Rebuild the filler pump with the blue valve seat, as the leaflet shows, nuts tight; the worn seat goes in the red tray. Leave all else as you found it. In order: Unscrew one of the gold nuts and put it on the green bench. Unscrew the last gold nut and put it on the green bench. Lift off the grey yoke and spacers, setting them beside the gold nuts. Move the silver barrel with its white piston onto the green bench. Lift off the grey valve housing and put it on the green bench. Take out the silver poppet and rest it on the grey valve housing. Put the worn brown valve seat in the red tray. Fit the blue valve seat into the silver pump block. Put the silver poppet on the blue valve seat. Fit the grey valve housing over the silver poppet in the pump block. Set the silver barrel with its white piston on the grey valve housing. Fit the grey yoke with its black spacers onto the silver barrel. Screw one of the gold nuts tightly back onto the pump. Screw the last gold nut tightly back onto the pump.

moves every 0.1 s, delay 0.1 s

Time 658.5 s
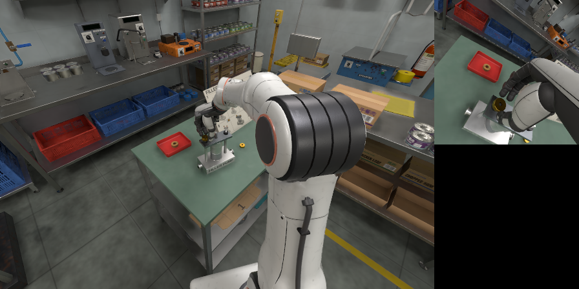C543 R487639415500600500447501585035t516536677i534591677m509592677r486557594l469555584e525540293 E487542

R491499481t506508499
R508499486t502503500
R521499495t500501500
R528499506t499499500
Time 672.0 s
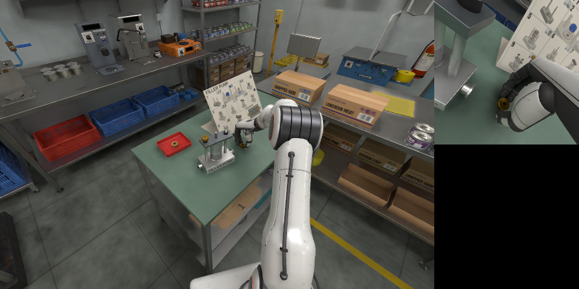C543 R536683448500600501447499585027t521540676i534588678m509588678r486557594l469555585e542568333 E487542

R500500499t500501500i500499500m500499500
Rt500505499i499498499m500498499r500500499l501500499
Rt501510497i499496498m500496497r500500496l501501496
Rt501513497i499494498m500494497
Rr500500496l501501496
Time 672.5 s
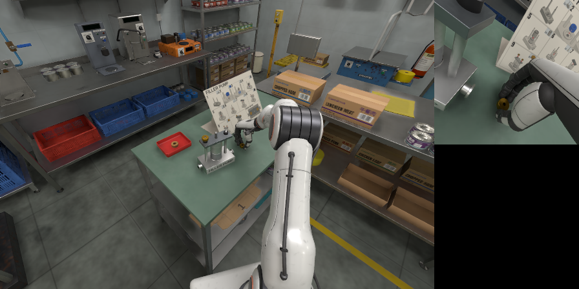C543 R536683448500600501447499585025t522540677i534586678m509587678r486557593l470556583e542568333 E487542

Rt501513497r500500496l501501497
Rr500500496l501501497
Ri499494498r500501496l500501497
Rr499501496l500500497
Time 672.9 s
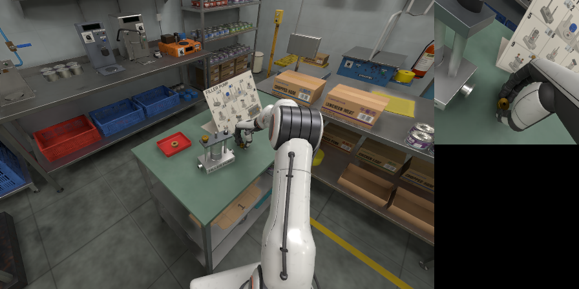C543 R536683448500600501447499585024t522541676i534586678m509586677r486557587l471557578e542568333 E487542

R500496499r499501496l500500497
R500490499r499501496l500501497
R500481500
R500472499r500502498l500501498
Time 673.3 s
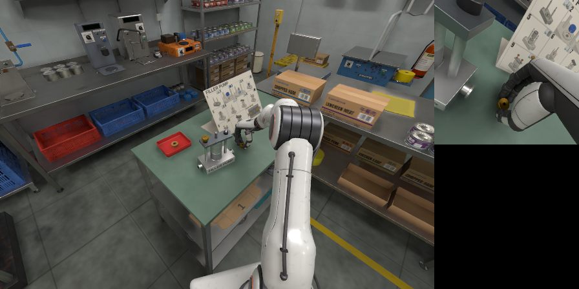C543 R536681448500600501447499585024t522541676i534586678m509586677r486558582l470558574e542568332 E487542

R499461499
R498451498
R493449493r499502498
R487452488
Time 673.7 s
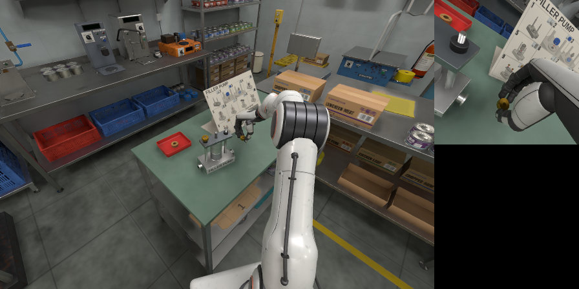C543 R536666448500600502447498585024t522541676i534586678m509586677r486559581l469559573e541562327 E487542

R481456483
R476459480
R474461478
R473462477
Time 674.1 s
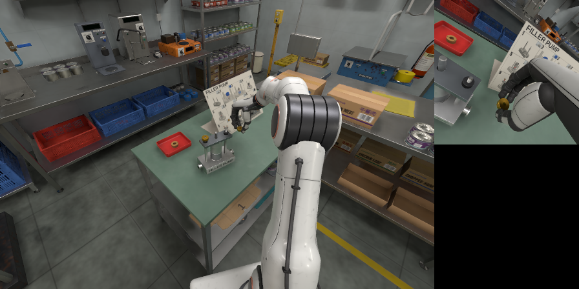C543 R528647441500600502447498585024t522541676i534586678m509586677r485561579l469559572e537552317 E487542

R473462477
R473463477
R474470477
R477481480
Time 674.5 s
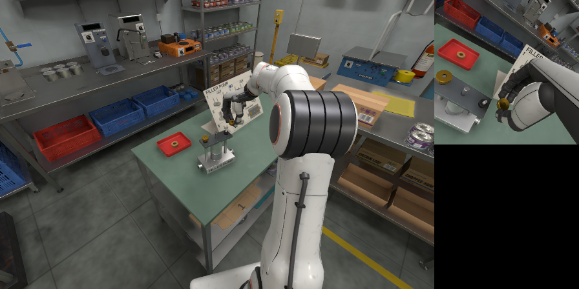C543 R517631432500600502448498585024t522541676i534586678m509586677r485561579l469559572e533545304 E487542

R486499487
R495514495
R500514499
hold
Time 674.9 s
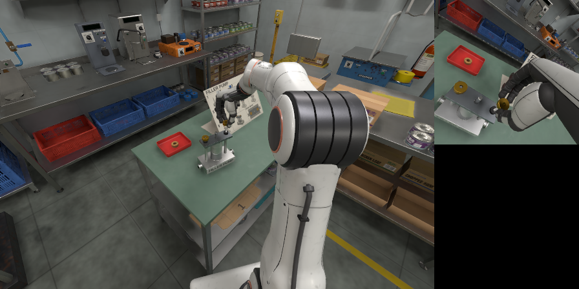C543 R510629427500600502447498585024t522541676i534586678m509586677r485561579l469559572e531542300 E487542

hold
hold
hold
R501500498
R502501498
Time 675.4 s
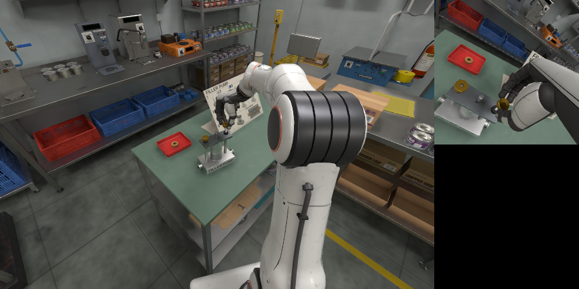C543 R510630427499600502447498585024t522541676i534586678m509586677r485561579l469559572e531543300 E487542

R502503498
R501504499
R501504499
R500503499
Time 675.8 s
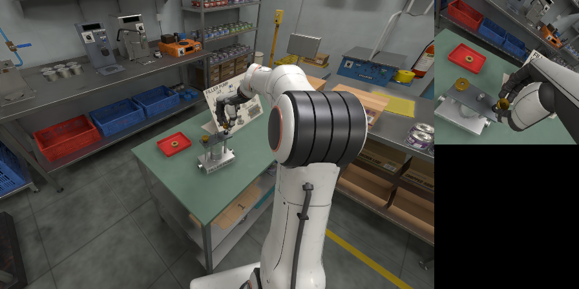C543 R511632426500600502447498585024t522541676i534586678m509586677r485561579l469559572e531543300 E487542

R500503498
R500504499
R501504499
R501504499
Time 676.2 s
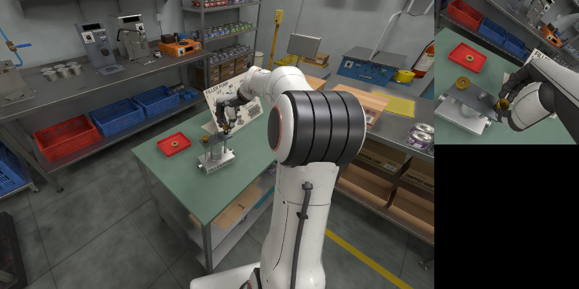C543 R511634427499600502447498585024t522541676i534586678m509586677r485561579l469559572e531543301 E487542

R501504499
R500504498
R500504498
R500503498
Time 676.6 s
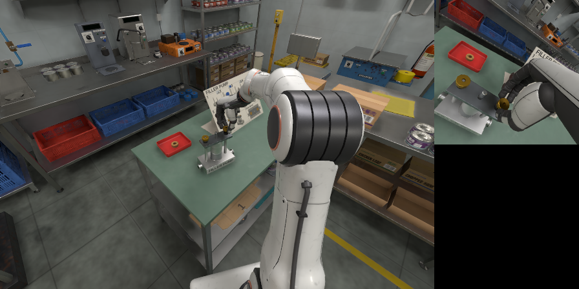C543 R511636426499600502447498585023t522541676i534586678m509586677r485561579l469559572e531543301 E487542

hold
R500498499
hold
hold
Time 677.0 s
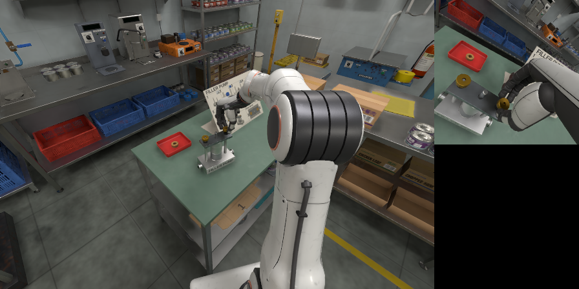C543 R511637427499600502447498585023t521542676i534586678m509587678r485561579l469559572e531543301 E487542

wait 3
R500499498t501506499i499497499m500497499
Rt501500500i500499500m500499500
Rt500499500i500501500m500501500
Rt500498500i500502500m500502500
Rt500498500i500502500m500502500
hold
Rt500500499
Rt500502500
R502500503
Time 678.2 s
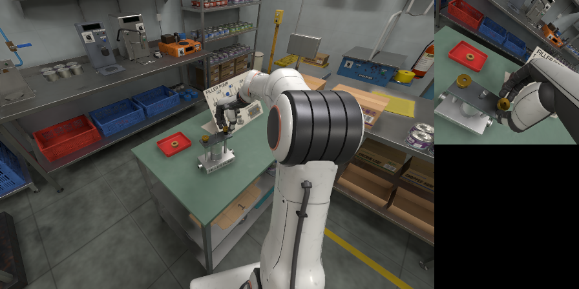C543 R511637426499600502447498585029t521540676i534589678m509590678r485561579l469559572e531543301 E487542

R503502511499500499500t500501500r501500500l499500500
R497502508498500499500
R483501496
R478499485t501507499
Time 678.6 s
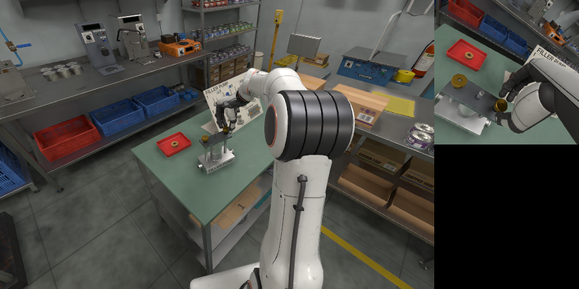C543 R510638429501600499447501585034t519534677i534589678m509590678r486561579l468559572e531545305 E487542

R484499479t504510499r499500500l501500500
R500499483t502508499
R516499490t501501500i500503500m500502500r499500504l501500502
R526499501t500498501r500498505l502497507
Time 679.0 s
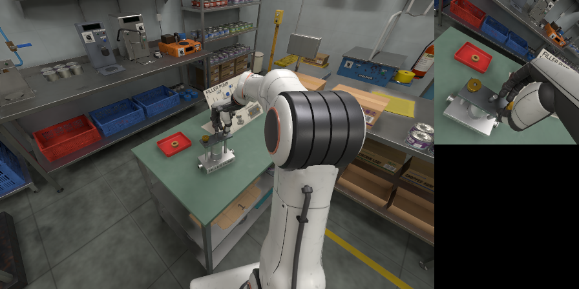C543 R507637422501600500447500585026t522543676i534589678m509592679r486561580l468559572e530542299 E487542

R532500510m499498498
R527501515m499491496r500499503l501498505
R518501517m499491497r500499503
R503501514i497490498m500498500
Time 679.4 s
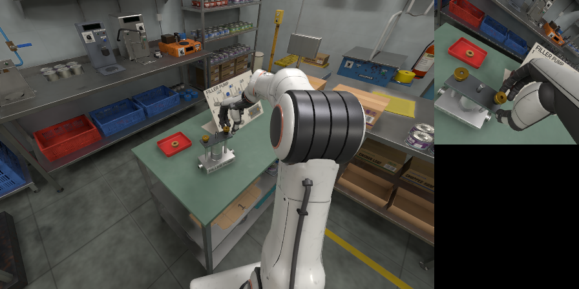C543 R516637427500600500447500585034t521540677i536599679m509593677r486559586l469556579e532543302 E487542

R486500507500501500500i498493498m500500501r500499502
R475499498i499499500m500502501r500500503l501500502
R471499488i500501500r500500503
R475499481r500500503l501500502
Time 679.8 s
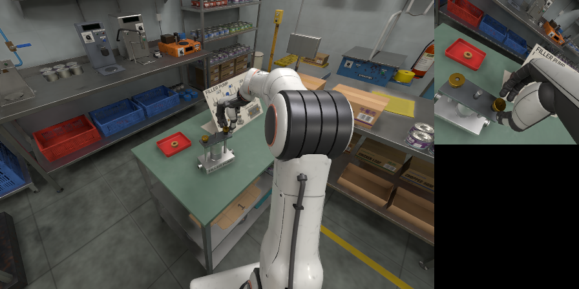C543 R509638428500600499448501585037t516534678i533591678m509592678r486558590l470556582e530544304 E487542

R484499479t506508499i501501500r500500503l500500502
R501499484r500499502
R516499491t500501500r500499502
R526499501l501500501
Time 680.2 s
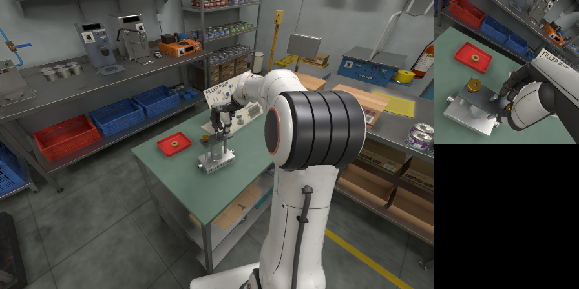C543 R507638422500600500448500585030t522541677i534592678m509593678r486557592l469556583e530542299 E487542

R531500511t499499500m500496499r500500501
R527501516m500490497
R518501518i498496499m500491497
R503500514i497491499m500498500
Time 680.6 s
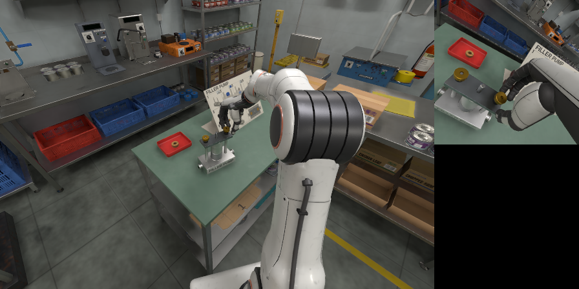C543 R517638428500600500447500585032t521540677i535596679m509591677r486557593l470556584e533544304 E487542

R486500506i498494499m500501500
R475499497i500499500
R472500488i501501500
R476499482
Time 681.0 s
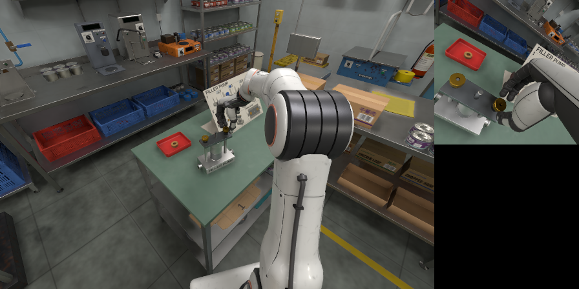C543 R510638429500600499448501585035t517535677i533591678m509592677r486557593l470556584e531545305 E487542

R484499480t506508499
R501499484
R516499491t501501500
R526499501t499499500
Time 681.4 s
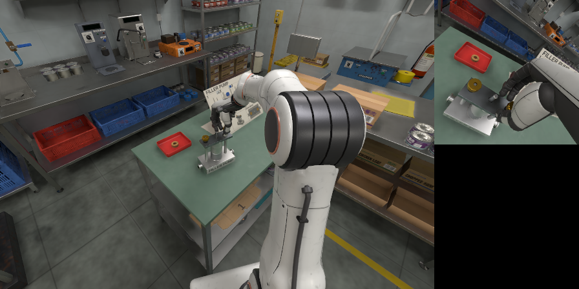C543 R508638422500600500448500585032t522541677i534592678m510596678r486557593l470556584e530542298 E487542

R531500510t499499500
R527501515m499491498
R518501518m499490498
R503500514i498491498m500498500
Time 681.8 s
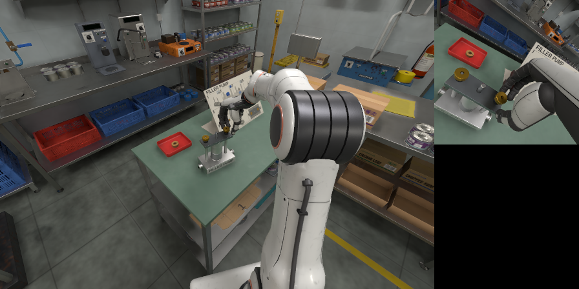C543 R516638427500600500447500585034t521540677i535599679m509593678r486557593l470556584e532543302 E487542

R487500507i498493498m500501500
R476499498i499499500
R472499488
R475499482i501502501
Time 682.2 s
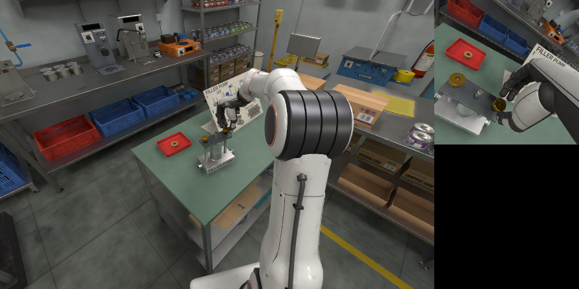C543 R509638428500600499448501585037t517534677i533591678m509593678r486557593l470556584e530544304 E487542

R484499480t506508499
R501499484
R516499491t501501500
R526499501t499499500
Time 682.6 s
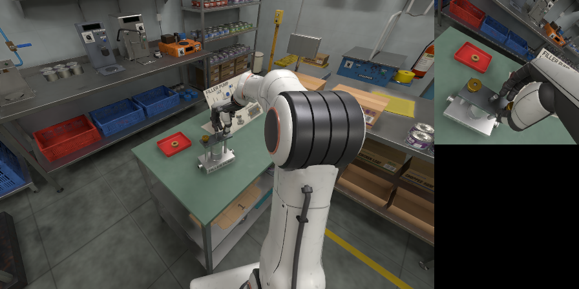C543 R508638422500600500448500585032t522541676i534592678m509596679r486557593l470556584e530542298 E487542

R531500510
R527501515m499491498
R518501517m499491498
R509500514i497491498m500498500
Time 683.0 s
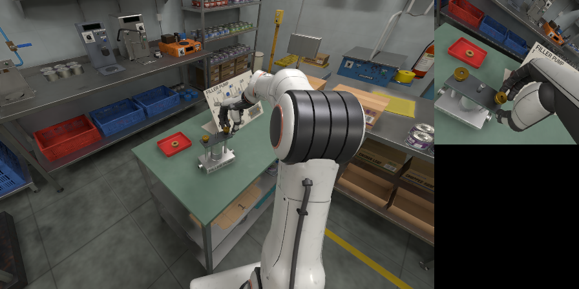C543 R517638428500600500447500585033t521540676i535597679m509592678r486557593l470556584e533544304 E487542

Ri498493498m500501500
Ri500499499
R500499499i501501500
hold
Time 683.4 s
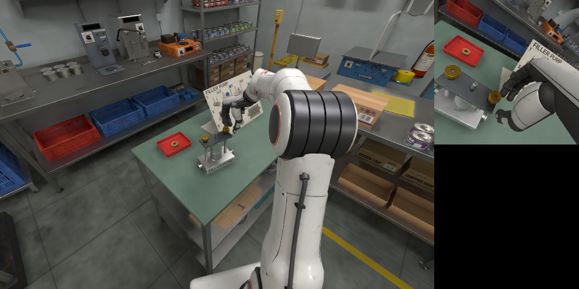C543 R518638430500600500448500585030t521540676i533591677m509593678r486557593l470556584e533545306 E487542

R494499500
R484499500
R475500496
R472500489
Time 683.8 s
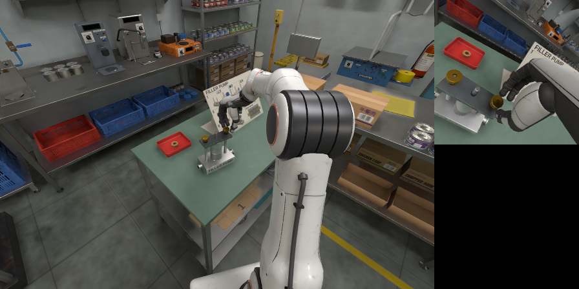C543 R512638430500600500448501585034t517537677i534592678m509593678r486557593l470556584e531545305 E487542

R475499482t504504500
R484500480t507509499
R501499484
R516498491t501501500
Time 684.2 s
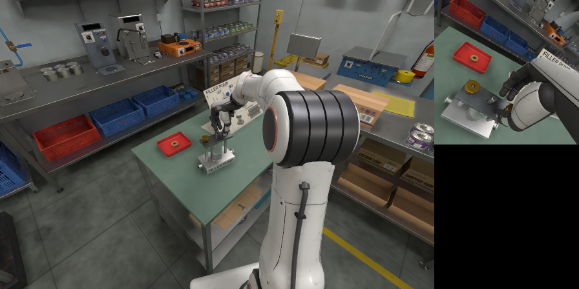C543 R506638423500600500448500585030t522541676i534592678m509593678r486557593l470556584e530542299 E487542

R526498501t499499500
R530500510
R527501515m499491498
R518500517m500492498
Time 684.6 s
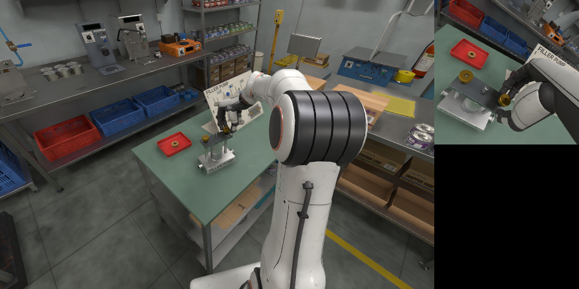C543 R514638425500600500447500585035t522540676i536599679m509595678r486557593l470556584e532543301 E487542

R503500514i498492499m500498500
R486499507i498494499m500501500
R475499497i499499500
R471499488i500501500
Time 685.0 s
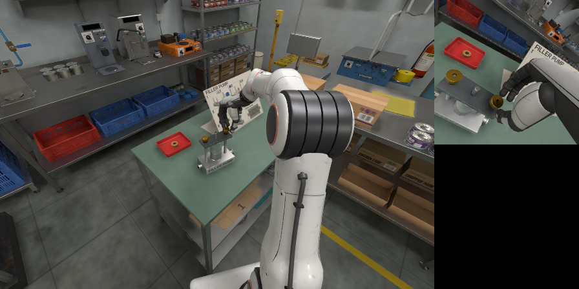C543 R513638430500600499448500585031t520539676i533591678m509592678r486557593l470556584e532545306 E487542

R476500482
R484500480t506509499
R501499484
R516498491t500501500
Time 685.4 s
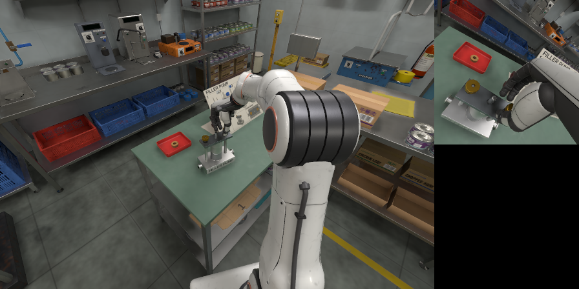C543 R505639423500600500448500585031t522540676i533592678m509592678r486557593l470556584e530543301 E487542

R526499501
R531500510
R527501515m499491498
R518500518m500492498
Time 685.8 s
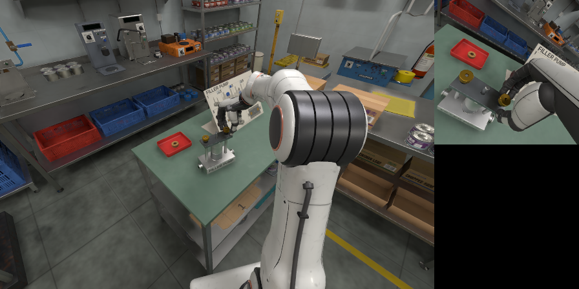C543 R516638426500600500447500585034t521541676i535600679m509593678r486557593l470556584e533544302 E487542

R503500514i498491499m500498500
R486500507i499495499m500501500
R475499497i500499500
R472499488i500501500
